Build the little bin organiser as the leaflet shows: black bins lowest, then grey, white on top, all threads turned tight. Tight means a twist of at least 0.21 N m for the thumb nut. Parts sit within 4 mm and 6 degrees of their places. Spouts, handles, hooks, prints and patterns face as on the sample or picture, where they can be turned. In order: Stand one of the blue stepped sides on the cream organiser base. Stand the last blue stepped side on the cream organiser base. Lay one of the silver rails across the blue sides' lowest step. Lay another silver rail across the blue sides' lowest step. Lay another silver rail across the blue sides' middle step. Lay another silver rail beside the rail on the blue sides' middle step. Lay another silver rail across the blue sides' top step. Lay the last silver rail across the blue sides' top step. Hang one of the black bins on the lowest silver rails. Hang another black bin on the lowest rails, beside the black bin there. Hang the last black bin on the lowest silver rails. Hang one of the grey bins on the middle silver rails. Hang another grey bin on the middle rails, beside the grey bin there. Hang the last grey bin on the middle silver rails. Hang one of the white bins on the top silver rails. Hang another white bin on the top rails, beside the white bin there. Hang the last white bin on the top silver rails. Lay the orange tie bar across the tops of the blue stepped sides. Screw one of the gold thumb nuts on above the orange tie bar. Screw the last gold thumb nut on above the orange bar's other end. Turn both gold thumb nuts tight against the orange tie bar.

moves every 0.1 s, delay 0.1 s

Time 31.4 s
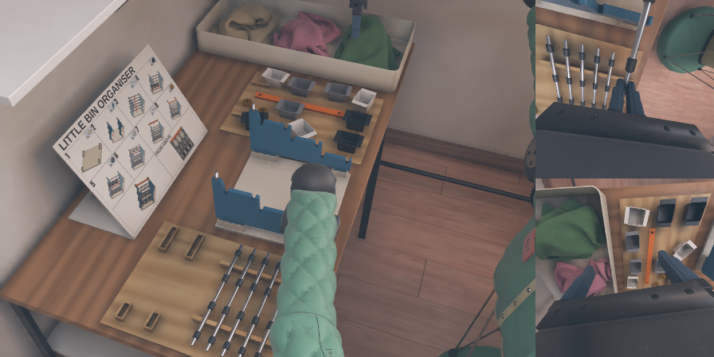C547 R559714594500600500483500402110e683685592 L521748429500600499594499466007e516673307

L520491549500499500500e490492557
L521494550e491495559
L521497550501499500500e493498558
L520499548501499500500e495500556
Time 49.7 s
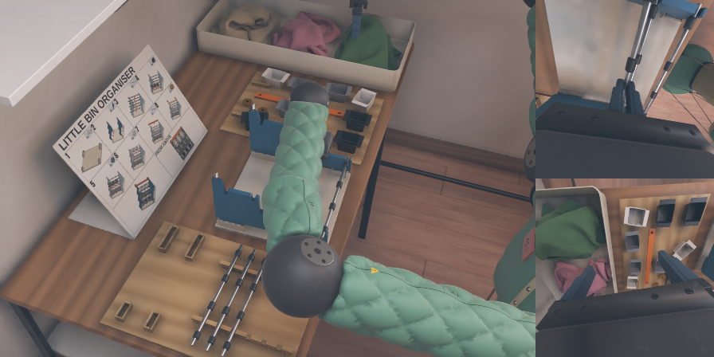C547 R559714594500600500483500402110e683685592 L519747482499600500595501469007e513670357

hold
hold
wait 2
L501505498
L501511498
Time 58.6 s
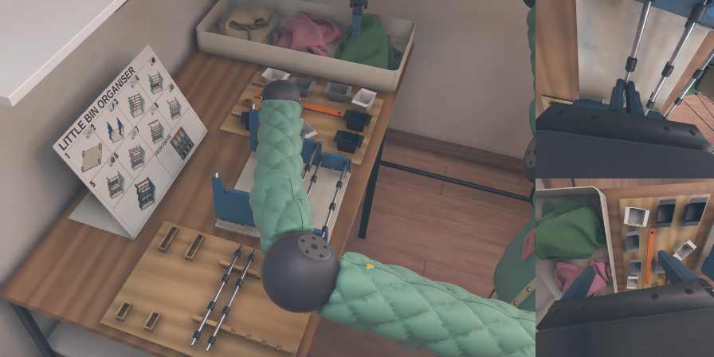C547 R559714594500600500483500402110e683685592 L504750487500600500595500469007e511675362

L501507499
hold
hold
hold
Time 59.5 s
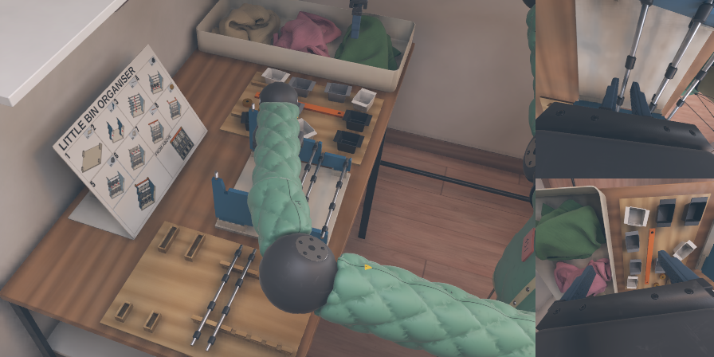C547 R559714594500600500483500402110e683685592 L503747487500600500595500469022e512671360

L488467462
L485477452
L482488446500501500500
L482495447
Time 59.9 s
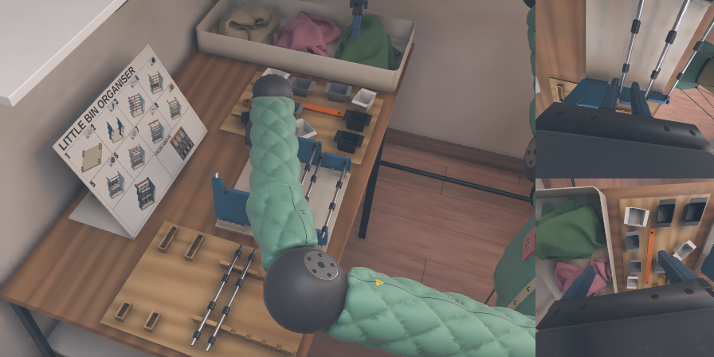C547 R559714594500600500483500402110e683685592 L498735470500600500595500468022e513668342

L483500447e500505458
L484503447e501507458
L483506445500501500500e502510457
L483510447e502513460
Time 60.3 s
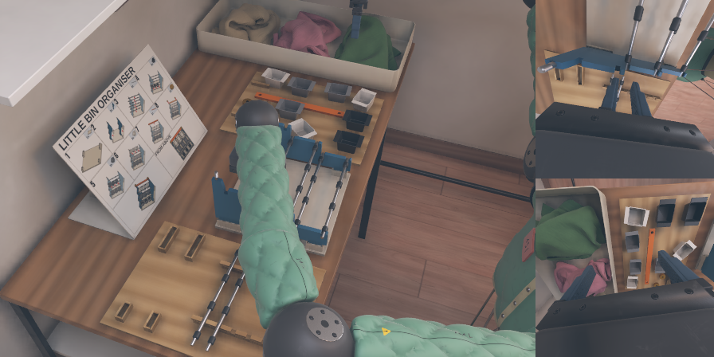C547 R559714594500600500483500402110e683685592 L491736448500600500595500467022e514670321

L483515447500501500500e503514461
L484518449e503517463
L485523451499501499500e503519466
L485527454e503520469
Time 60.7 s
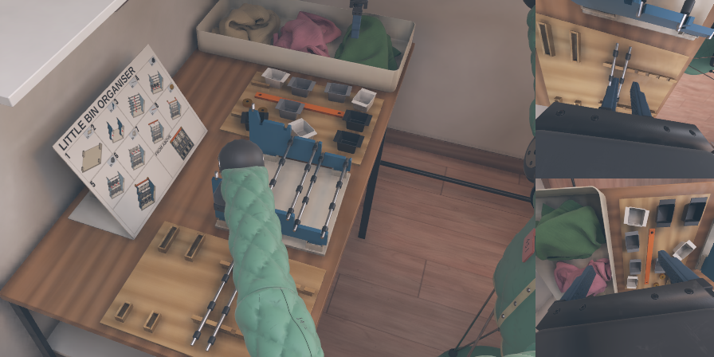C547 R559714594500600500483500402110e683685592 L484743427500600500594500466022e517675303

L488531461500501500500e502521475
L491533470e500521484
L495530482
L498525491
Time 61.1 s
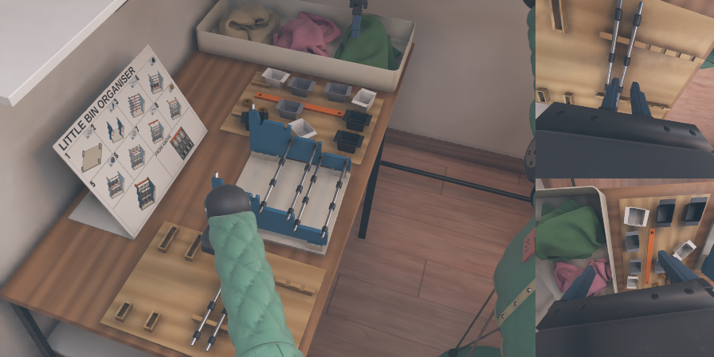C547 R559714594500600500483500402110e683685592 L479757412500600500594500465022e518683293

L500518497
L501513499
L501506499
hold
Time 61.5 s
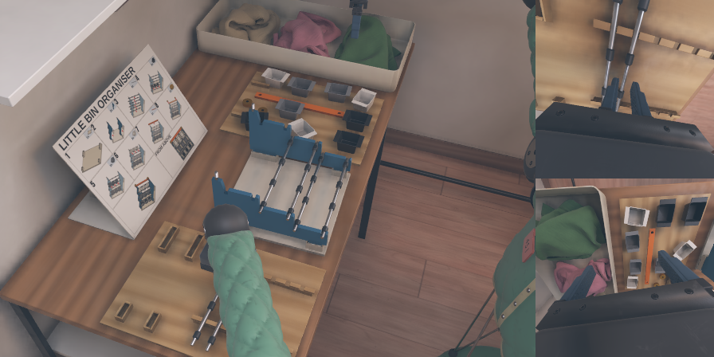C547 R559714594500600500483500402110e683685592 L478764411500600500594500465022e517686293

hold
hold
L500508498
L500516498
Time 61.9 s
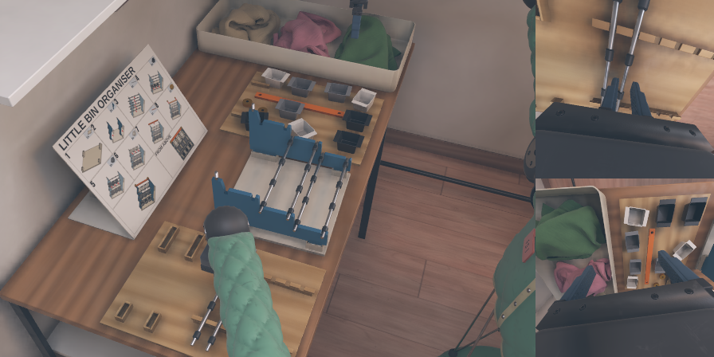C547 R559714594500600500483500402110e683685592 L478765411500600500594500465022e517687292

L500518498
L500514499
L501507499
L501502499
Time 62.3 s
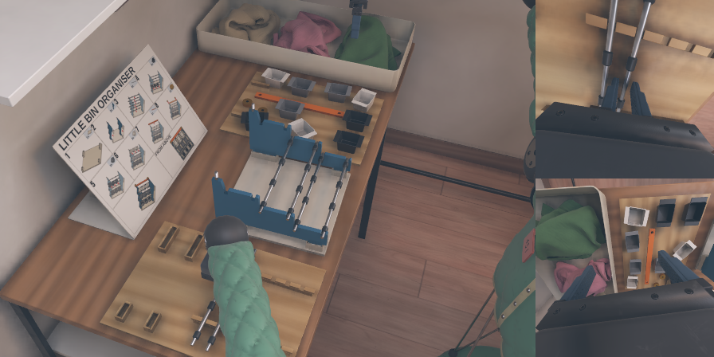C547 R559714594500600500483500402110e683685592 L478772411500600500594500465022e516690293

hold
L501499499500500500478
hold
hold
hold
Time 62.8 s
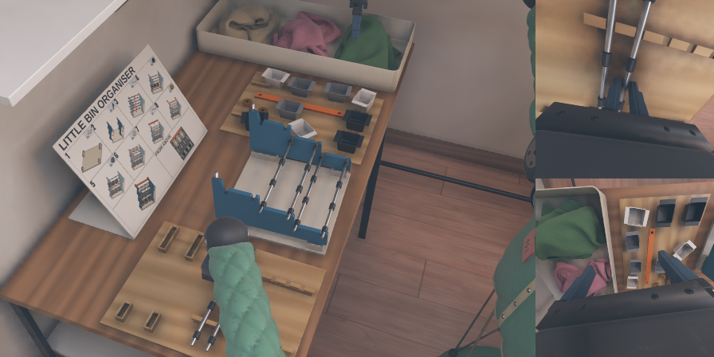C547 R559714594500600500483500402110e683685592 L478772411500600500594500465007e516690293

hold
hold
L500488499e499494506
L500476499
L502462502
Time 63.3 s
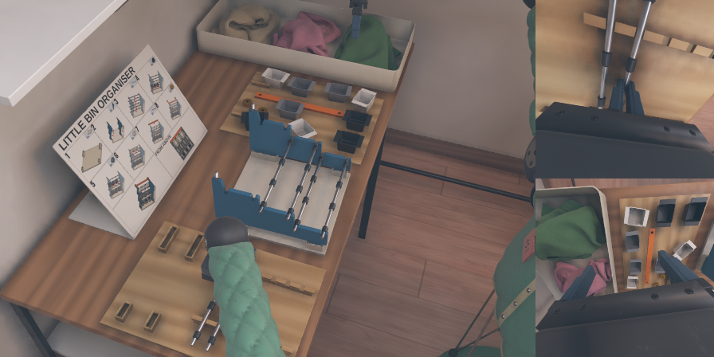C547 R559714594500600500483500402110e683685592 L478770411500600500594500465007e517687293

L503452505
L504447511e501477514
L506448518e500475520
L508451526
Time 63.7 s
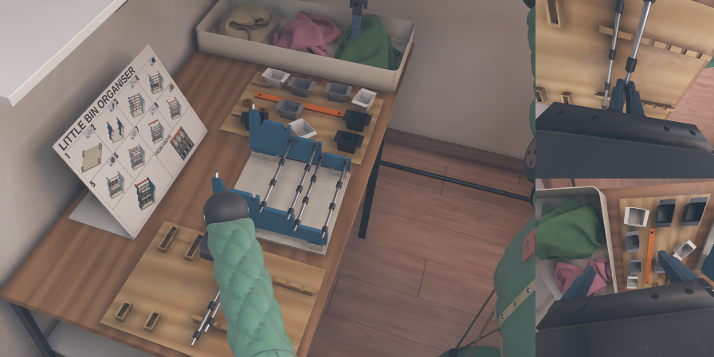C547 R559714594500600500483500402110e683685592 L479751414500600500594500465007e518677296

L510455532
L512461538500499500500
L513467543
L514474547e493486548
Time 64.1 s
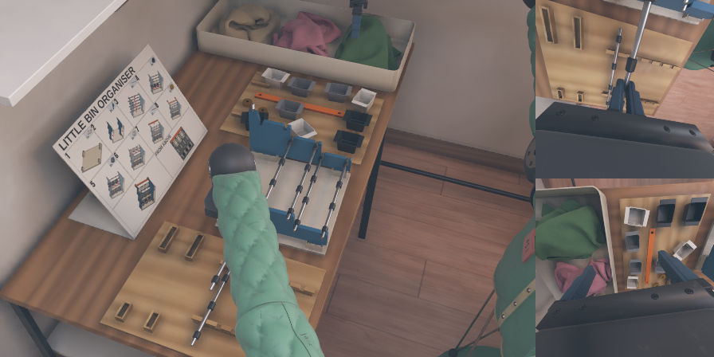C547 R559714594500600500483500402110e683685592 L483733429500600500594500466007e517670309

L515479550500499500500e494487551
L516485550e494491553
L516490552501499500500e494496555
L515495552e496498555
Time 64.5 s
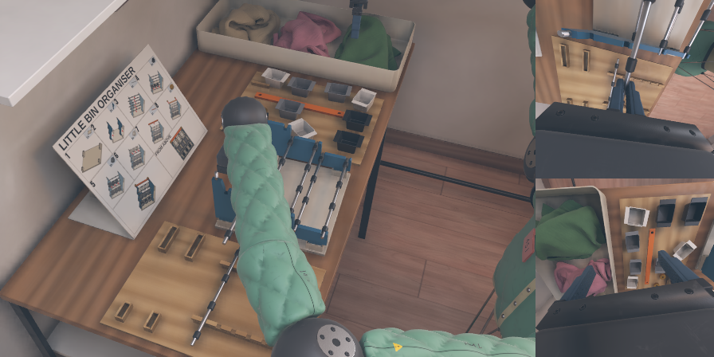C547 R559714594500600500483500402110e683685592 L489726451501600499594499467007e515664329

L516499552501499500500
L517503553
L516507552500499500500
L514512547
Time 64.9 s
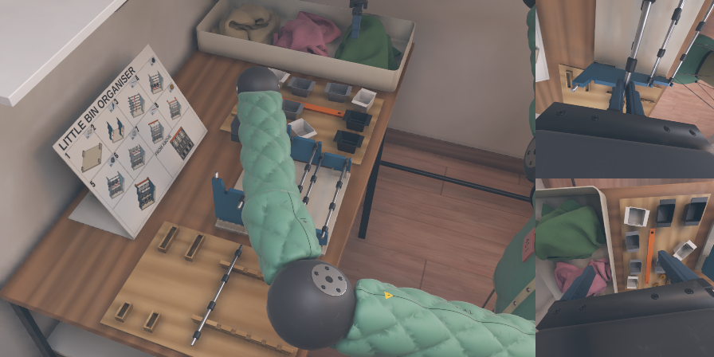C547 R559714594500600500483500402110e683685592 L495726473501600500595499468007e514664351

L512515539
L509517525501499501500
L506517514
L502516505e498511514
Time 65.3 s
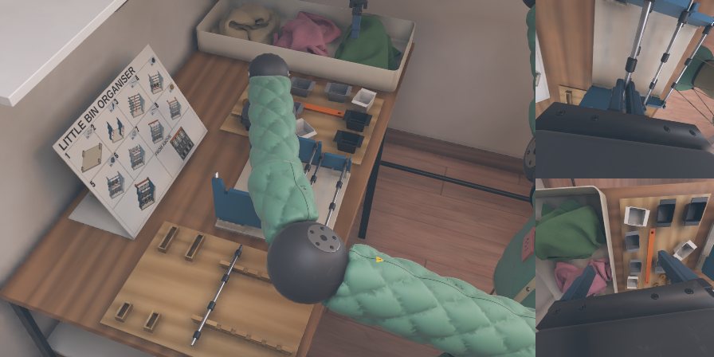C547 R559714594500600500483500402110e683685592 L499734488500600499595500469007e514668362

L501512501e498509510
L501506498e499506508
L501501498
hold
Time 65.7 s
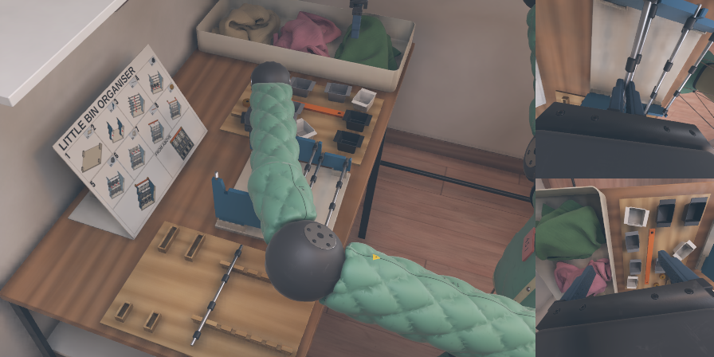C547 R559714594500600500483500402110e683685592 L499739489500600500595500469007e514669363

hold
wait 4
L501498498
hold
hold
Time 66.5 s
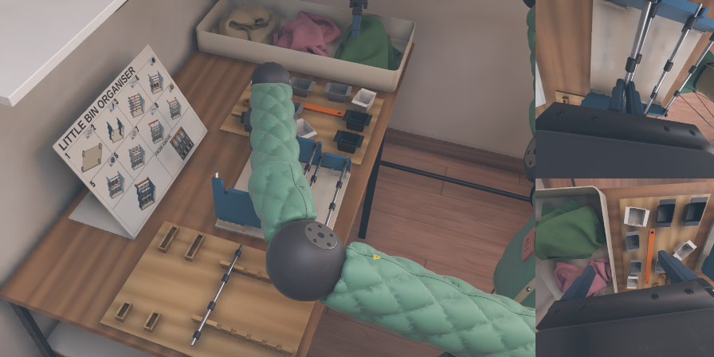C547 R559714594500600500483500402110e683685592 L499738489500600500595500469007e514669363

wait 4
L501505499
L500511498
L500514498
L501510499500500500515
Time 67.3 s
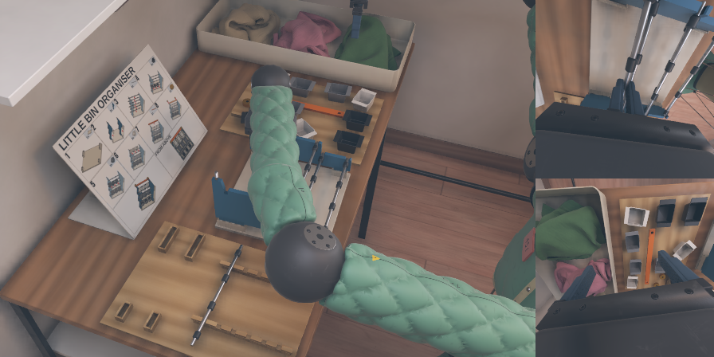C547 R559714594500600500483500402110e683685592 L499742489500600500595500469007e513671363

L502506499
hold
hold
hold
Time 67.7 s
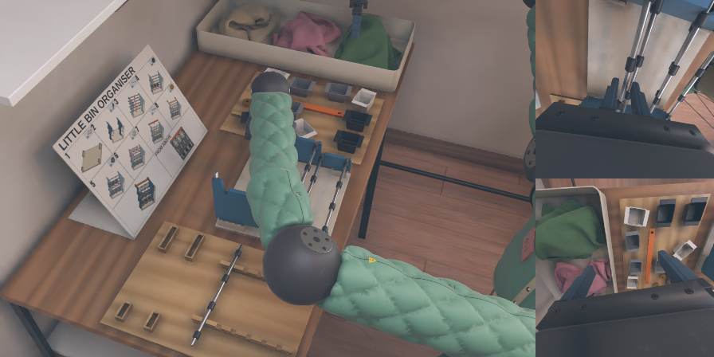C547 R559714594500600500483500402110e683685592 L499744489500600499595500469022e513672363

hold
L500489499
L499480496
L494475483
L489478467501501500500
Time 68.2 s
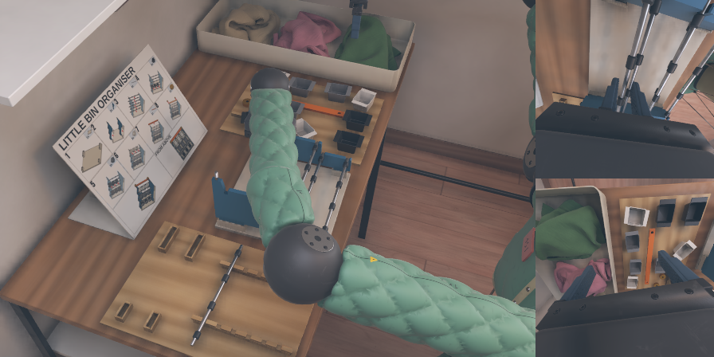C547 R559714594500600500483500402110e683685592 L499739488500600499595500469022e513669360

L484485455
L481493450500501500500e497501462
L480500449e498503462
L481502449e498506461
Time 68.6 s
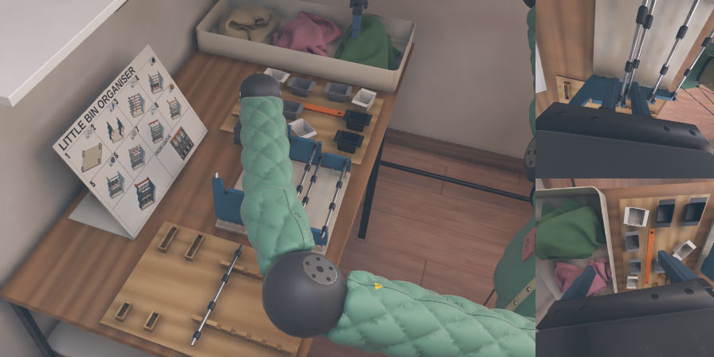C547 R559714594500600500483500402110e683685592 L492735469500600500595500468022e513668341

L482504450500501500500e498510462
L481506449e499511462
L481510450500501500500e500512464
L481512449e501512464
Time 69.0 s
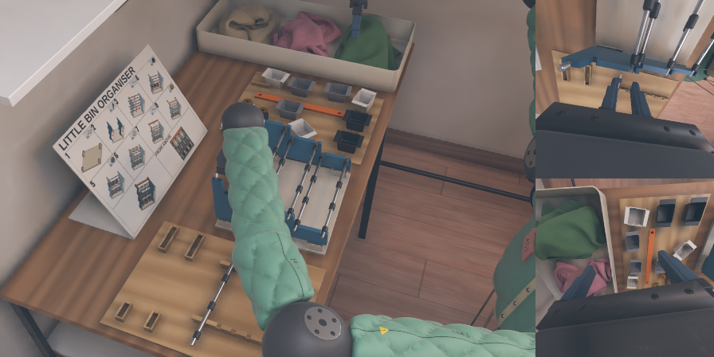C547 R559714594500600500483500402110e683685592 L484738448500600500594500467022e513671322

L482514451500501500500
L482516452
L484521455499501500500
L484526457
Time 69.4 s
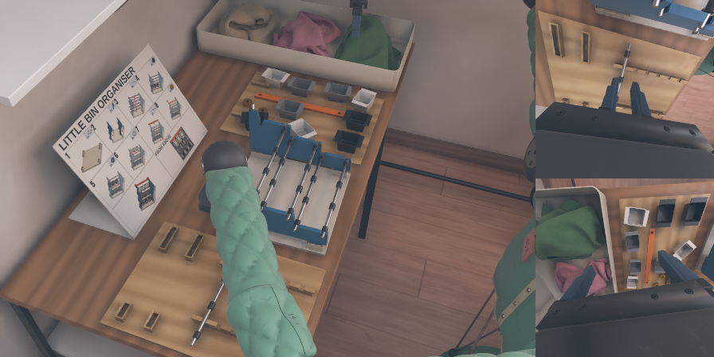C547 R559714594500600500483500402110e683685592 L476744428500600501594500466022e515676306

L487530464500501500500e501518479
L491530474
L495526485
L498523493
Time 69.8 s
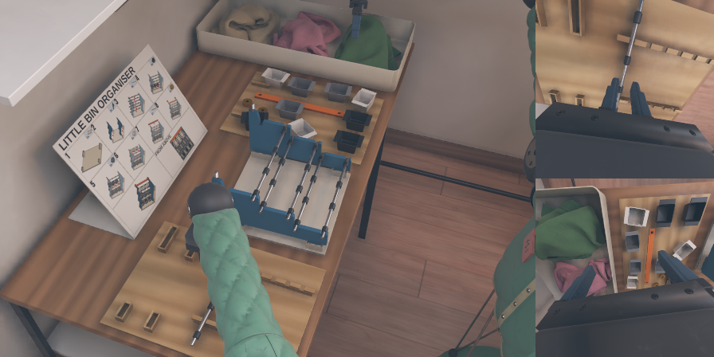C547 R559714594500600500483500402110e683685593 L471757415500600500594500465022e516683298

L500517497
L501512498
L501506499
hold
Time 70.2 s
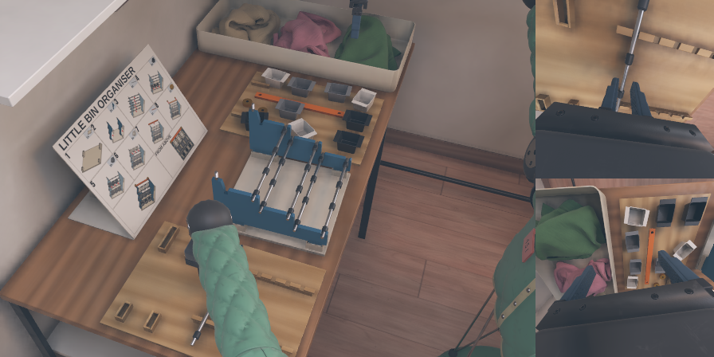C547 R559714594500600500483500402110e683685592 L470764414500600500594500465022e515686297

hold
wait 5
L500507499
L500515499
L500518499
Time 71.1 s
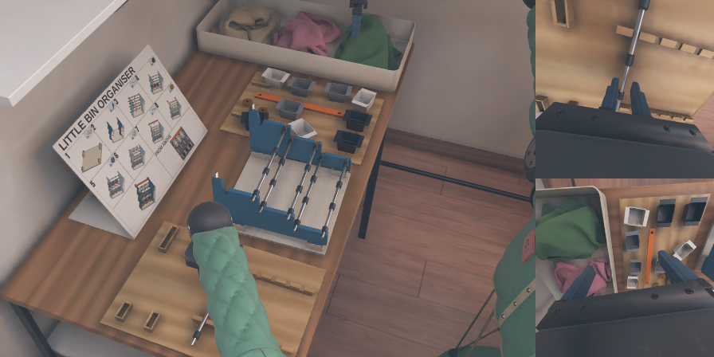C547 R559714594500600500483500402110e683685592 L470767414500600500594500465022e515688298

L501513499
L501507499
L501502499
hold
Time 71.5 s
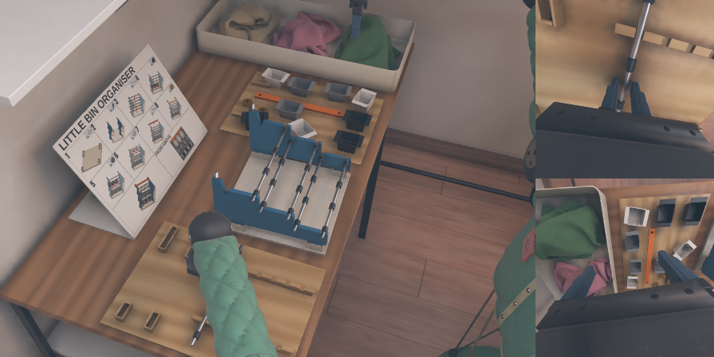C547 R559714594500600500483500402110e683685592 L470772414500600500594500465022e514690298

L501498499500500500478
L501498499
hold
hold
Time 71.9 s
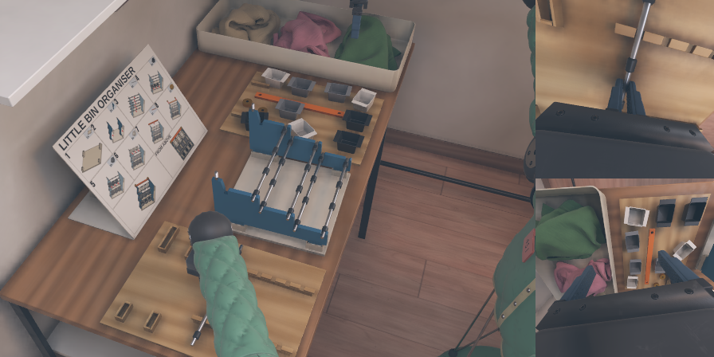C547 R559714594500600500483500402110e683685592 L470772414500600500594500465007e514690298

hold
hold
L501489499e499495506
L501478500
L501463502
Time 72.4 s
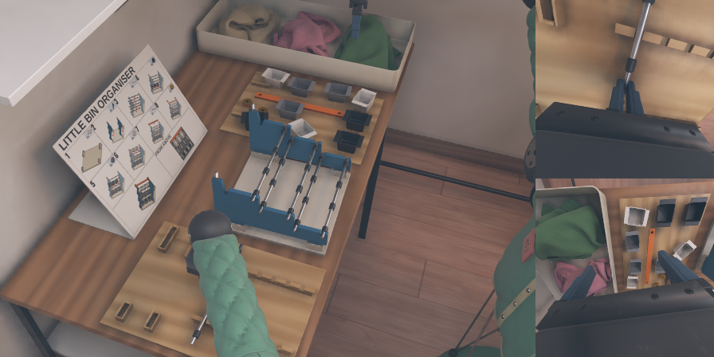C547 R559714594500600500483500402110e683685592 L470768414500600500594500465007e515687298

L502454504
L503448510e501478514
L504448516e500477519
L505449522e498479526
